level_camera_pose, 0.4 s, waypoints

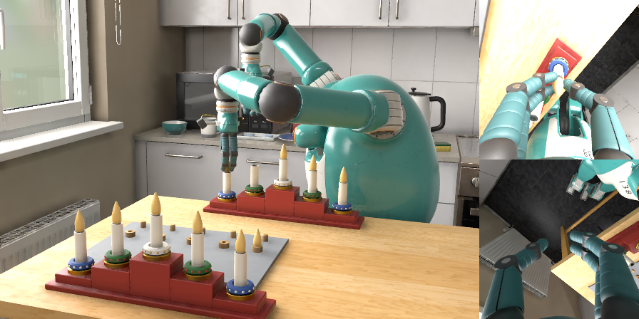R 38 218 1850, 1 100 1, 55 0 -84, 34, tips 0 -26 146, 12 24 146, -12 25 147. L -32 337 1578, -1 100 -1, -22 0 98, 8, tips 0 14 145, 12 -10 146, -12 -11 147. Base. Camera 467, 0 20 98, 100 -1 0
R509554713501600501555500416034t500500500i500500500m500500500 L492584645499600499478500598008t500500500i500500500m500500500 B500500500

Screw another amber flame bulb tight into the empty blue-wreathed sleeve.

R510554713501600500556500417033t500501500 L492584645499600500563501578000t500492497i500504498m500507497
